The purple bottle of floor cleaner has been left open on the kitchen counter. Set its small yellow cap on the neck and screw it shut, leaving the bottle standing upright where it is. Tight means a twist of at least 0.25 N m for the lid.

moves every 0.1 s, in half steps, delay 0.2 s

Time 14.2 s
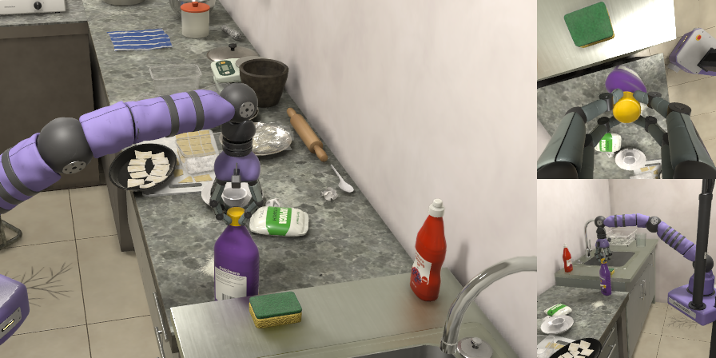C529 R490720603500600501400500507012t522489644i518517645m482515644r482486645e416663566

R500526498498604500500e502504494
R500526498498602502500e502504498
R500526498498602502500e500502502
R500526500498596502500e502504498
R498524500498584502500e502504498
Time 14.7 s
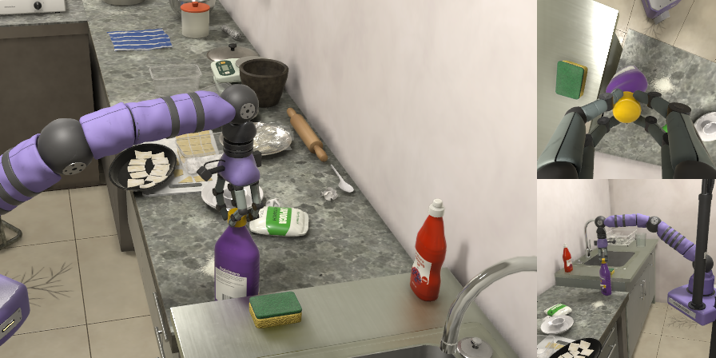C529 R491720602500600501450499587012t522489644i518517645m482515644r482486645e416663565

R498526500496566502500e500500502
R498530500496550502500e502502502
R500534500498542502500e508508496
R498536502498538504500e508512496
R498536502496534504500e508510500
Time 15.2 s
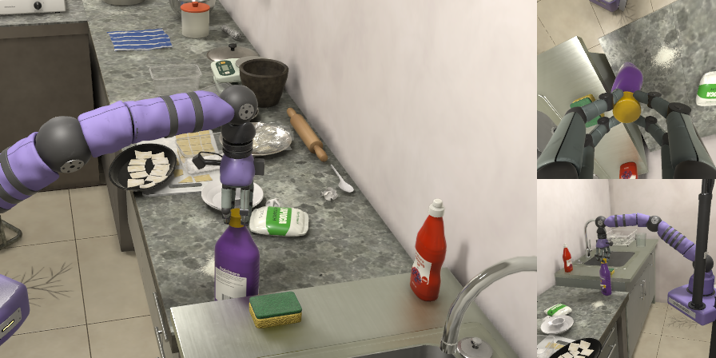C529 R491720602501600502513498599012t522489644i518517645m482515644r482486645e416662565

R500536502496528504500e506510502
R502536502498520504500e506510502
hold
hold
R502526500
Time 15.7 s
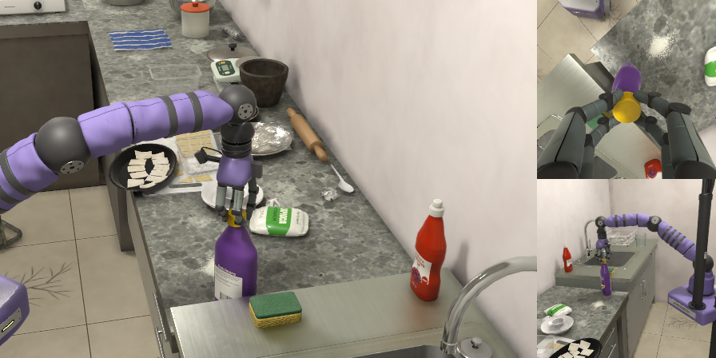C529 R490720602501600501536498593012t522489644i518517645m482515644r482486645e416663565

R502516500
R502510498
R502506498498502502500
R502504498
hold
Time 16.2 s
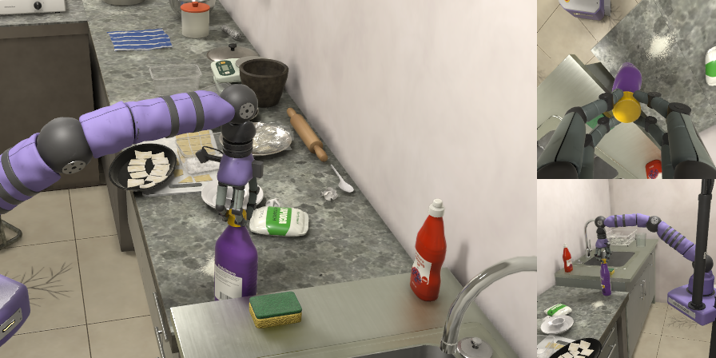C529 R490720602501600501537499593012t522489644i518517645m482515644r482486645e416663565

hold
hold
R500504498t498521488i500467482m500469483r500533481
R500502498t499508497i500488496m500488496r500512496
Rt500499500i500501500m500501500r500499500
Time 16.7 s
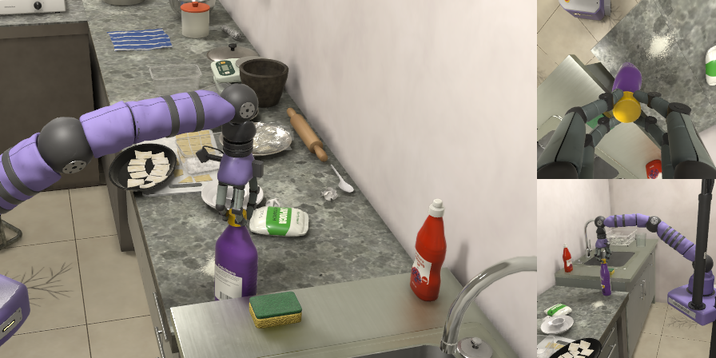C529 R490720602500600501538499593012t522489644i518517645m482515644r482486645e416663566

R500500498t500499500i500501500
R500500500t499498500i500501500m500502500r500498500
R500496500t499498500i500502500m500502500r500498500
R500482502t499493500i500506500m500507500r500493500
R498466502500500496500t498484501i500514501m500515502r500485501
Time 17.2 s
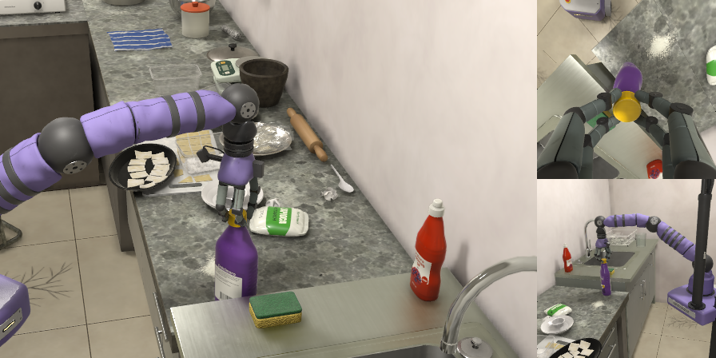C529 R491720602500600500538500593018t522486645i518519645m482517645r482484645e416663566

R494448502503500488500t498476500i500521500m500522501r500479500
R494440498505500480500t497476501i500521501m500521502r500480501
R486438497507500472500t498485500i500514500m500514500r500485500
R478440499509500466500t499494500i500505500m500506500
R468446493510500464500
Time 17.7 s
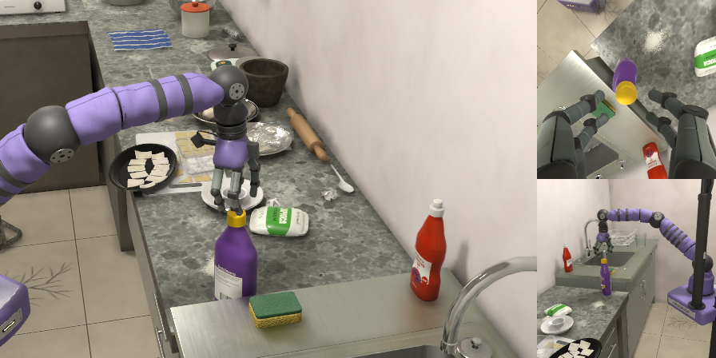C529 R490708601511599503538493592066t519459646i518541646m482539647r482462646e411657564

R462458490511498466500r500499500
R462472490509500470500
R468484493505500476500
R482492497503500486500
R496498496
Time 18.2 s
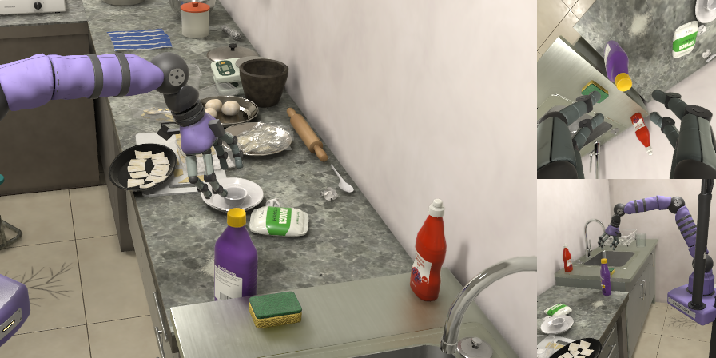C529 R482696600542590511533474591071t519457646i518544646m482543646r482457646e386636553

hold
hold
hold
R498500502
R494498504
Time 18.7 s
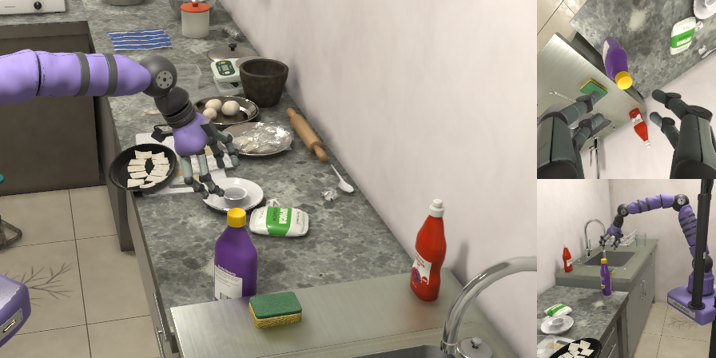C529 R481696599545588512532472591071t519457646i518544646m482543646r482457646e380633553

R500500500
R504500494
hold
hold
R500500500
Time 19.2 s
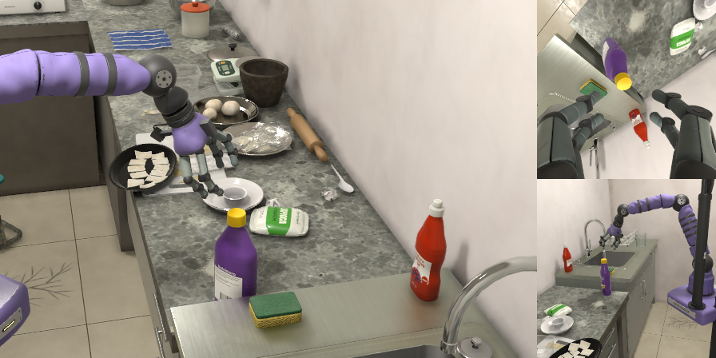C529 R481696600545588512532472591071t519457646i518544646m482543646r482457646e380633553

hold
hold
hold
hold
hold
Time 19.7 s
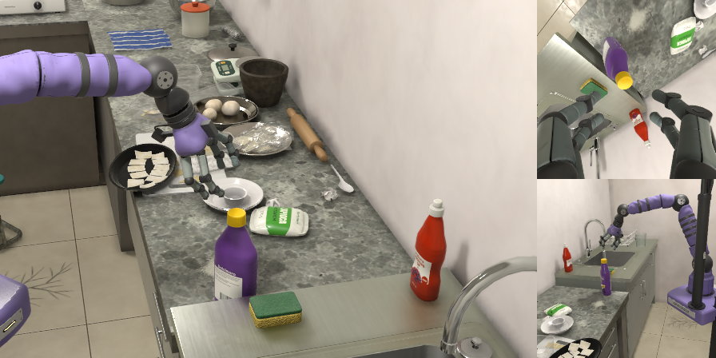C529 R481696599545588512532472591071t519457646i518544646m482543646r482457646e380633553

hold
hold
hold
hold
hold
hold
hold
hold
hold
hold
hold
hold
hold
R496498506
R500500500
hold
hold
hold
R500500500
hold
hold
hold
hold
R496498504
hold
hold
hold
hold
hold
hold
hold
hold
hold
hold
R498498502
hold
R500500498
R502500494
hold
hold
R500500500
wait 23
R500500500
hold
hold
hold
hold
hold
hold
hold
hold
hold
R498498504
hold
R500500502
R500500500
R498500502
hold
hold
hold
hold
hold
hold
R500498498
R498498500
hold
R500500498
R502500494
hold
hold
R500500500
hold
hold
hold
hold
R498498504
R500500504
hold
R500500502
hold
hold
hold
hold
hold
hold
hold
hold
hold
hold
hold
R496498500
R502500496
R502500494
hold
R500498500
hold
hold
hold
hold
hold
hold
R498500502
R498500504
hold
R500500502
hold
hold
hold
hold
R500500496
hold
R496498502
hold
R502500498
R504500494
done
